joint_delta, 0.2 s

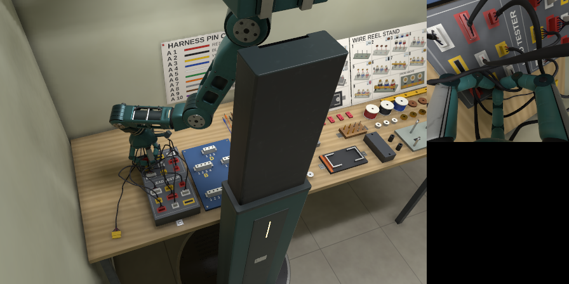R joints -59 15 68 -21 -106 -76, 233 269 845, -35 0 -93, -57 79 22, 10, tips 0 -14 136, 11 6 135, -11 6 135. Torso joints 828. Base. Camera -630 386 1924, 61 -26 -75, -38 -93 2

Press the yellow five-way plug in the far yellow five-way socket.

R500501495502504501526t500488500i512507501m487507501 B500500500
